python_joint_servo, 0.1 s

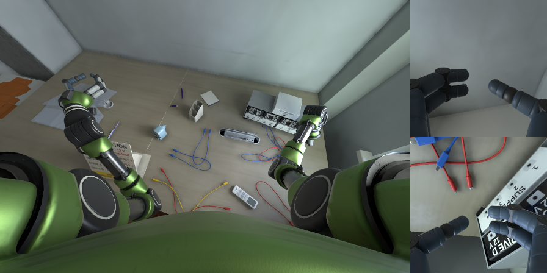R joints 36 24 79 -35 -109 -54, 496 -605 871, 23 -24 -94, 95 27 17, 24, tips 0 -21 129, 12 20 130, -12 21 131. L joints 35 0 140 0 -40 -90, 542 431 1281, 99 -10 13, 8 99 11, 25, tips 0 21 129, 12 -21 131, -12 -20 131. Torso joints 639. Base. Head 0 62. Camera 97 -1 1626, 47 0 -88, 0 -100 0
right.servo_j([0.628, 0.423, 1.373, -0.607, -1.898, -0.944])
right.gripper.move(0.024)
right.move_thumb(0.000, -0.021, 0.129)
right.move_index(0.012, 0.020, 0.130)
right.move_middle(-0.012, 0.021, 0.131)
left.servo_j([0.610, -0.004, 2.451, 0.007, -0.705, -1.579])
left.gripper.move(0.025)
left.move_thumb(0.000, 0.021, 0.129)
left.move_index(0.012, -0.021, 0.131)
left.move_middle(-0.012, -0.020, 0.131)
torso.move(0.639)
base.move(0.000, 0.000, 0.000)
head.move(-0.001, 1.081)

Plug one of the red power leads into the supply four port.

right.servo_j([0.626, 0.541, 1.065, -0.606, -1.898, -0.947])
right.move_thumb(0.000, -0.021, 0.130)
left.servo_j([0.611, -0.005, 2.452, 0.009, -0.704, -1.579])
head.move(-0.002, 1.081)
